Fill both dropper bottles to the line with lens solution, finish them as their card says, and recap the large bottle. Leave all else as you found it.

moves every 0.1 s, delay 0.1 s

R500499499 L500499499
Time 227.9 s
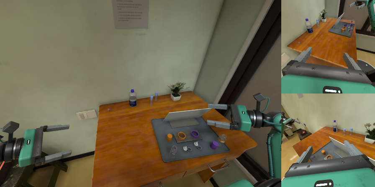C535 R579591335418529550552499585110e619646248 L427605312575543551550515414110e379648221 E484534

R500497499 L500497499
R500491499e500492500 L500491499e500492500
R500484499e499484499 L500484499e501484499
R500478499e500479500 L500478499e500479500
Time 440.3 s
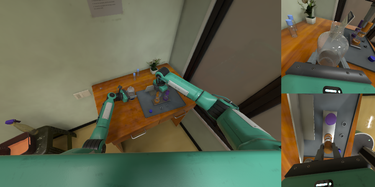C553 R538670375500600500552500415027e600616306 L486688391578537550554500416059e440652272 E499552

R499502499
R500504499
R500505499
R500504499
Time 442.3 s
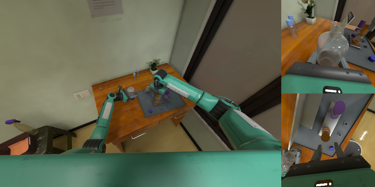C553 R532670366500600500584500445046e601616305 L486688391578537550554500416059e440652272 E499552

R481520469500457501500
R484516475500464501500
R490510483500476500500
R494504490500487500500
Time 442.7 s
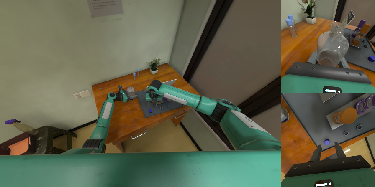C553 R524680353500600501599500510046e602617304 L486688391578537550554500416059e440652272 E499552

R498501496
hold
hold
hold
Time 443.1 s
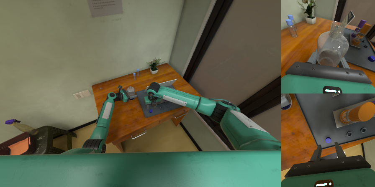C553 R523681351500600501598500518046e602617304 L486688391578537550554500416059e440652272 E499552

R500508499500500500494
R500517499
R500521499
R501522500500500500496
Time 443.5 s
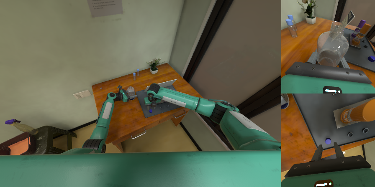C553 R523686351500600500598500518040e600620303 L486688391578537550554500416059e440652272 E499552

R501520499
R500516499
R499510499
R499506499
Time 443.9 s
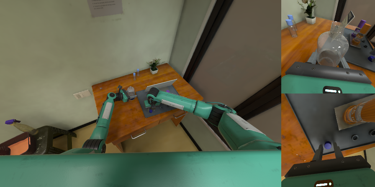C553 R523694351500600500598500518036e599622302 L486688391578537550554500416059e440652272 E499552

hold
R500500499
R500499499500500500464
hold
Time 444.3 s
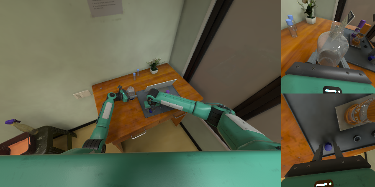C553 R523696351500600500598500518036e599622302 L486688391578537550554500416059e440652272 E499552

hold
hold
hold
hold
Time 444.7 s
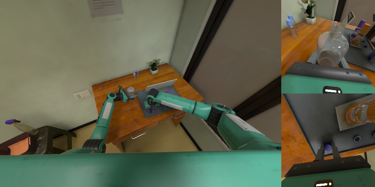C553 R523696351500600500598500518025e599622302 L486688391578537550554500416059e440652272 E499552

R500494500
R500488500500499500500
R498480501500496500500
R495474503500490500500
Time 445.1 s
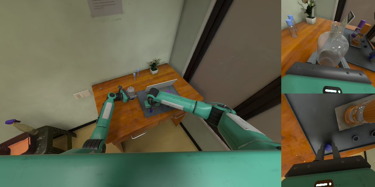C553 R523693352500600500598500518025e599621302 L486688391578537550554500416059e440652272 E499552

R489474509500475500500
R483478514500460500500
R479480517500453500500
R478481518500450500500
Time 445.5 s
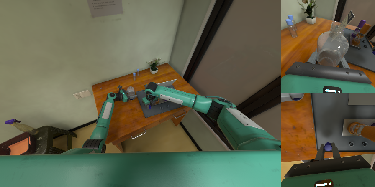C553 R518683356500600500585500552025e597615309 L486688391578537550554500416059e440652272 E499552

R478480519500449500500
R479480519500450501500
R479481518500450501500
R479481518500449500500
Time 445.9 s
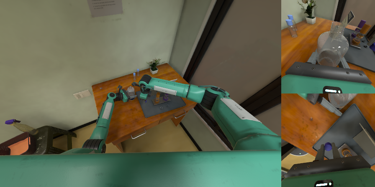C553 R508674365499600500516500599025e586603320 L486688391578537550554500416059e440652272 E499552

R479480518500449500500
R478480518500449500500
R478480518500449500500
R479480518500449500500
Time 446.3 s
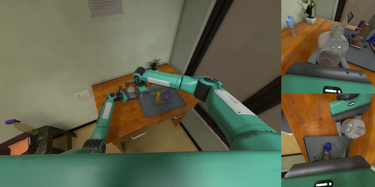C553 R498666374500600500442500581025e574594326 L486688391578537550554500416059e440652272 E499552

R479481518500449500500
R479481518500449500500
R479480517500449500500
R479481517500451500500
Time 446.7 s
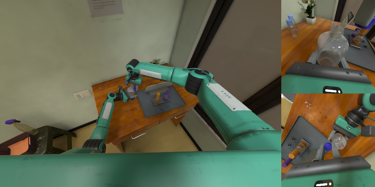C553 R489657383500600500401500517025e562586329 L487688391578537550554500416059e440652272 E499552

R482487515500458500500
R486494511500466500500
R493504505500480500500
R498510501
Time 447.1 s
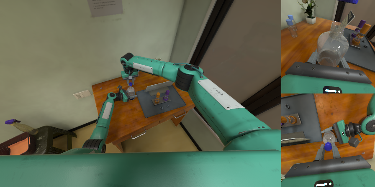C553 R482653389500600499408500460025e551583329 L487688391578537550554500416059e441652272 E499552

R501510500
R501506499
R501503498
R501502498
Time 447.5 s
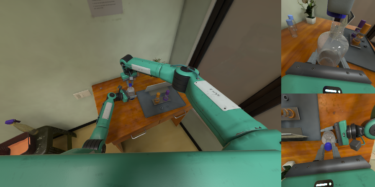C553 R482657389500600500409500458025e550585329 L486688390578537550554500416059e440652272 E499552

hold
hold
hold
hold
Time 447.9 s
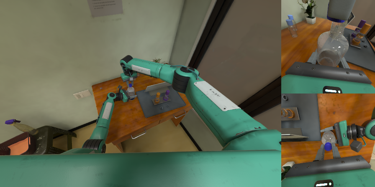C553 R482658389500600500409500458025e550585329 L487688390578537550554500416059e440652272 E499552

hold
R501498499
R502498499
hold
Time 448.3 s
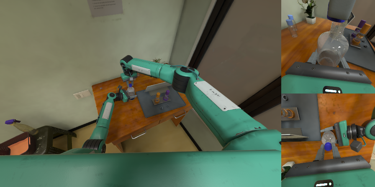C553 R482658389500600500409500458025e550585329 L487688390578537550554500416059e440652272 E499552

hold
hold
hold
hold
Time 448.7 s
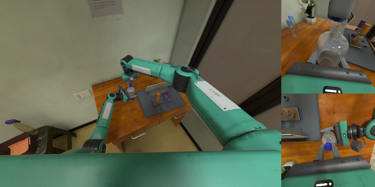C553 R482658389500600500409500458025e550585329 L487688390578537550554500416059e440652272 E499552

hold
R500499498
hold
R500499497
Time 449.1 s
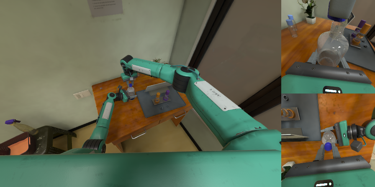C553 R482658389500600500409500458025e550585329 L487688390578537550554500416059e440652272 E499552

R501499496
R501499496
R500500497
R500500497
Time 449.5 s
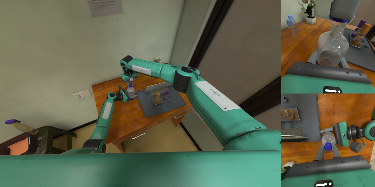C553 R482658388500600500409500458025e551585329 L487688390578537550554500416059e440652272 E499552

R500501497
R501503497
R501504498
R501503499
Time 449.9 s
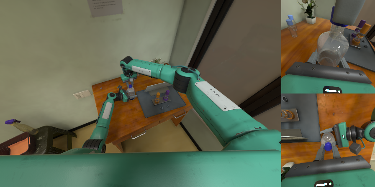C553 R482659387500600500409500458025e551586329 L487688391578537550554500416059e440652272 E499552

R501504499
hold
hold
hold
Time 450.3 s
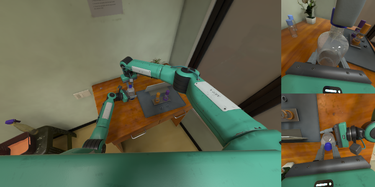C553 R482659388500600500409500458025e551586329 L486688391578537550554500416059e440652273 E499552

hold
hold
R501503499
R501502499
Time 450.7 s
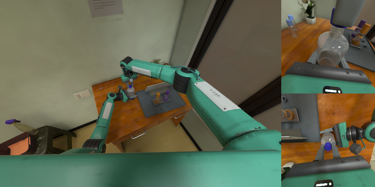C553 R482659388500600500409500458025e551586329 L487688391578537550554500416059e440652272 E499552

hold
hold
R502501500
hold
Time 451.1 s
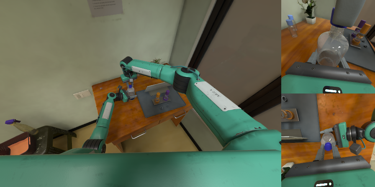C553 R482659388500600500409500458025e551586329 L487688391578537550554500416059e440652272 E499552

hold
hold
hold
R501501499
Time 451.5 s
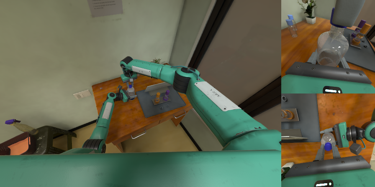C553 R482659388500600500409500458025e551586329 L487688391578537550554500416059e441652272 E499552

R500501500
R500501499
hold
R500501498
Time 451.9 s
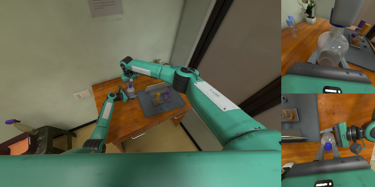C553 R482659388501600500409500458025e551586329 L487688391578537550554500416059e441652272 E499552

R501501497
hold
R502501498
hold
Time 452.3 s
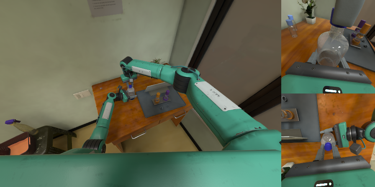C553 R482659387500600500409500458025e551586329 L487688391578537550554500416059e440652272 E499552

R502501499
R502501500
R501501500
hold
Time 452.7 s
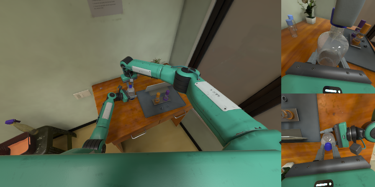C553 R482659388500600500409500458025e551586329 L487688391578537550554500416059e440652272 E499552

R500501500
hold
R501501499
R501501498
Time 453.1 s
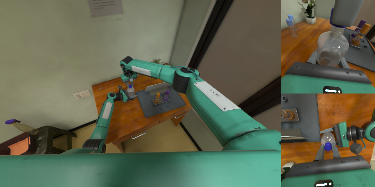C553 R482659388501600500409500458025e551586329 L487688391578537550554500416059e440652272 E499552

hold
hold
R500501500
hold
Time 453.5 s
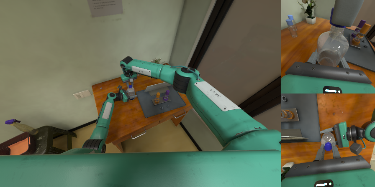C553 R482659388500600500409500458025e551586329 L487688391578537550554500416059e441652272 E499552

R499501499
R499501498
R499501497500499501500
R500501496 L501499499
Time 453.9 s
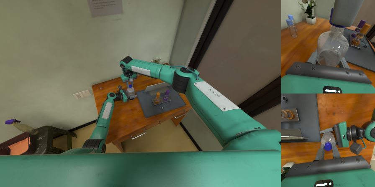C553 R482659388501600500409501458025e551586329 L486688391578537550554500416059e440652272 E499552

R501501496
R503501497e501507498
R503502498e499506498
R503501500
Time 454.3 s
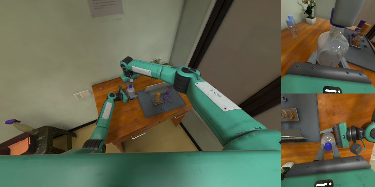C553 R482659387500600500410500457025e552587329 L487688390578537550554501416059e441652272 E499552

R501499501
R500499501
R498499500
R498498500
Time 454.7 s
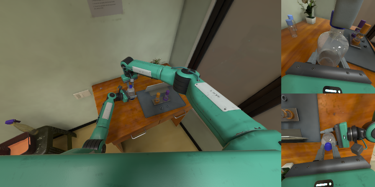C553 R482660388500600499410500457025e551587328 L487688390578537550554500416059e441652272 E499552

R499498499
R500498498
R501499497
R501499498
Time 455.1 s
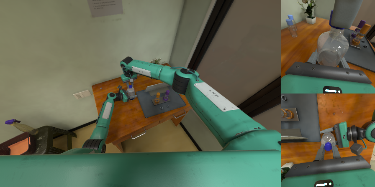C553 R482660388500600499410500457025e551587328 L487688390578537550554500416059e441652272 E499552

hold
hold
R500500499
R500501499
